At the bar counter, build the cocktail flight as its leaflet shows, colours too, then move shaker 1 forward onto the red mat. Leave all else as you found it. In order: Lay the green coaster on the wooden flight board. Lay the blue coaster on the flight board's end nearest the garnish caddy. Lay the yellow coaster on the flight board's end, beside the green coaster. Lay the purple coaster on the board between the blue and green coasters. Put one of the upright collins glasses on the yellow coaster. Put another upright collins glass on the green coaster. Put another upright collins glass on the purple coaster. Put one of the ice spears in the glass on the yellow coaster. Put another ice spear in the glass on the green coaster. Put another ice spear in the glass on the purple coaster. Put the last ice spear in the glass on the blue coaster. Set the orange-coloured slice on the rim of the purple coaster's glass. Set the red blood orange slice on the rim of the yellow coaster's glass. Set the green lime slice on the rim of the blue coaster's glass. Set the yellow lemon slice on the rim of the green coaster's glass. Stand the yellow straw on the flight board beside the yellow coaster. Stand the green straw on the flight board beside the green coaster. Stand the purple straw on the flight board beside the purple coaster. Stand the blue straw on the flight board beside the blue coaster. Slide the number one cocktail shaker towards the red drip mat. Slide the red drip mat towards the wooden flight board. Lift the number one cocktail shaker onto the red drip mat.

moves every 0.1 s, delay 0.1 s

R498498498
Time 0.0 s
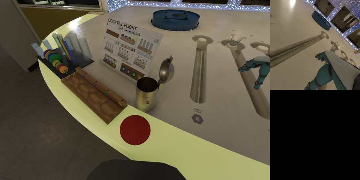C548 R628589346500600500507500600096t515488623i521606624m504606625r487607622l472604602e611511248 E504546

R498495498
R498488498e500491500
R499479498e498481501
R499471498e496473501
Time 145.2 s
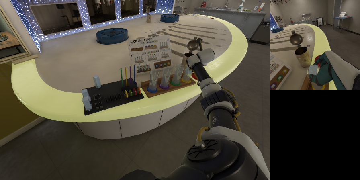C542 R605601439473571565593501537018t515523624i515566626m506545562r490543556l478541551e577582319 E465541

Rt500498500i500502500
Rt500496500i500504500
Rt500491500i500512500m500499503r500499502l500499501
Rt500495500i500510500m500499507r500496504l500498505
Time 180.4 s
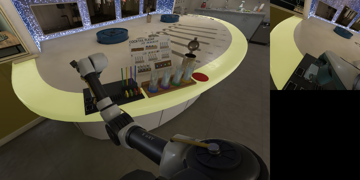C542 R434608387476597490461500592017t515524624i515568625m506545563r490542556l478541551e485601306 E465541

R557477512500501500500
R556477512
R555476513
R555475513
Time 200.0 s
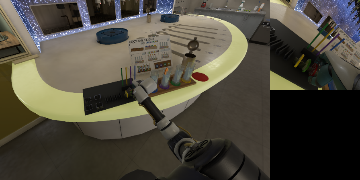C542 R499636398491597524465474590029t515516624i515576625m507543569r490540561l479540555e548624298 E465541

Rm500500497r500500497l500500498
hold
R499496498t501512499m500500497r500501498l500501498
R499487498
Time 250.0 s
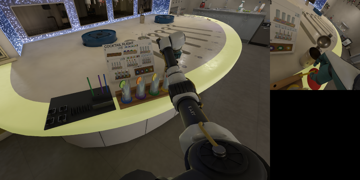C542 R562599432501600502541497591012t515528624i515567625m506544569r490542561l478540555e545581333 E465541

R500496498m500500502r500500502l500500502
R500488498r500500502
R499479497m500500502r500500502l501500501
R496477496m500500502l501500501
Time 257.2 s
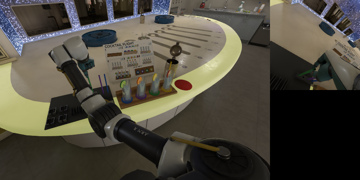C542 R430591387500600500473500596000t516536624i516555626m506544566r490542558l479541553e473586306 E465541

R508484509501502498500
R518490520502504497500
R529491528503505497500
R540491533504507496500
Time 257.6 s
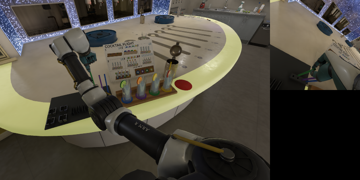C542 R435585393503600502477499597000t516535625i516554626m506544567r490541560l479541554e474580310 E465541

R547493531504508495500
R552495526505508494500
R555496521506509494500
R556499516506509494500
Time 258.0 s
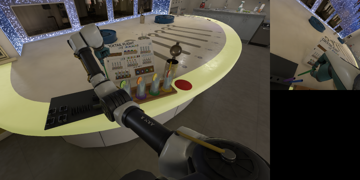C542 R454583405510599507487495599000t516535625i516554626m506544567r490541560l479541554e481579317 E465541

R557501512505510493500
R559502508505510493500t500505498i501495498m500500501r500500501l500499501
R560502506505510493500
R560503504505509493500
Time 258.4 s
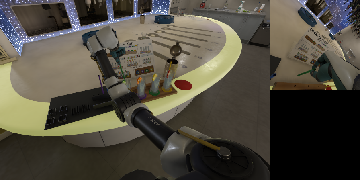C542 R477584410520597512499488599000t516535624i517554626m506544568r490541560l478540555e490586321 E465541

R560503504505509493500
R559504504505509494500
R559503505504509494500
R557503507504508494500
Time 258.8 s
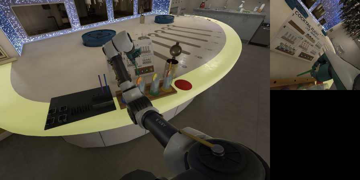C542 R501586412529594515510481598000t515536624i517554626m506544568r490541561l478540555e503594323 E465541

R553503509504507495500
R542503509503506496500
R530503507502505497500
R515507504502503497500
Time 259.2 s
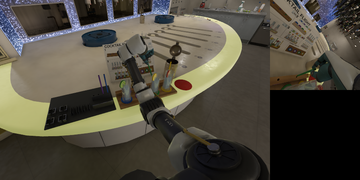C542 R520588416536592516518476595000t515536624i517554626m506544568r490541561l478540555e516598325 E465541

R505510501
R500508499
hold
R500498498
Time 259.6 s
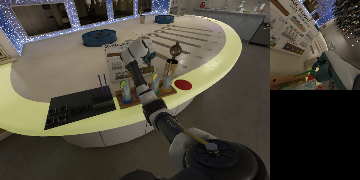C542 R523592417539591517519475595000t515536624i517554626m506544568r490541561l478540555e520600324 E465541

hold
hold
hold
hold
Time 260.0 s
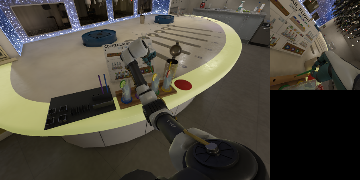C542 R523592417539591517519475595000t515536624i517554626m506544568r490541561l478540555e520600324 E465541

R498501499499501499500
R497504499499501497500
R494505498
R492504496
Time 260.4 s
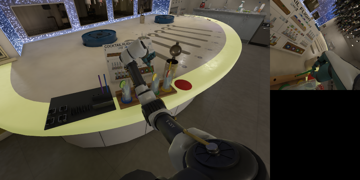C542 R522593417541590515519475595000t515536624i517554626m506544568r490541561l478540555e519600324 E465541

R491502495
R493501495500501501500
R502497499498501504500
R512495503496500509500
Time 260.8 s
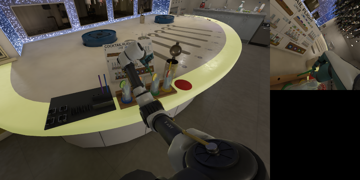C542 R520595416540590515520475595000t515536624i517554626m506544568r490541561l478540555e517601323 E465541

R521493507495500512500
R523494507495500513500
R515495504497500509500
hold
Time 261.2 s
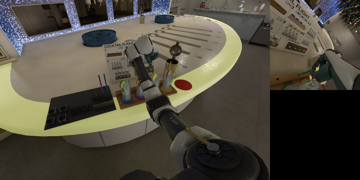C542 R527593419526596509523485596000t515536624i517554626m506544568r490541561l478540555e524597327 E465541

R499498498
hold
hold
R510497502498500506500
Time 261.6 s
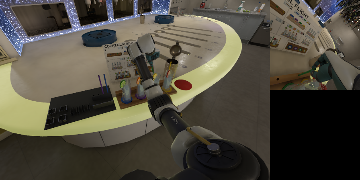C542 R527593419525597508523486596000t515536624i517554626m506544568r490541561l478540555e526596328 E465541

R520497506497500511500
R527499508496500514500
R526503507495500514500
R518506505496500510500
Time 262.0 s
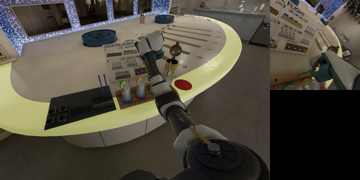C542 R534594422511599504525494597000t515536624i517554626m506544568r490541561l478540555e533592330 E465541

R508508502498500506500
R501508499
R500506498
hold
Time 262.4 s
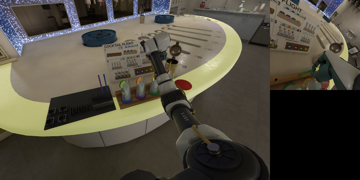C542 R537598423503600501525498597000t515536624i517554626m506544568r490541561l478540555e539591330 E465541

hold
hold
hold
Rt501502500i500497500
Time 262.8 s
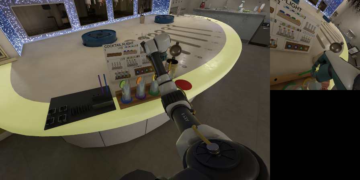C542 R537598423503600501525498597000t515536624i517554626m506544568r490541561l478540555e539591330 E465541

Rt500499500i500499500
Rt500498500i500502499
Rt500496500i500506500
Rt500491500i499513499m500500502r500500501l500500501
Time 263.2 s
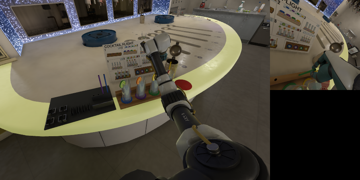C542 R537598423503600501525498597001t515533624i516555626m506544568r490541561l478540555e540591330 E465541

Rt500493500r500500502l500500502
R499498498t500497500i499506499m500500502r500500503l501499503
Rm500500502
R499492498m500500502r500500502l500500502
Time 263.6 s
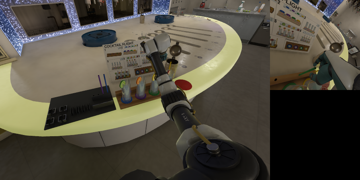C542 R537598423503600501525498597014t515527624i516566625m506544571r490541563l479539557e539591330 E465541

R500482498m500500502r500500502
R498477498m500500502l500500501
R496480497500499500500r500499501
R486486494500497500500
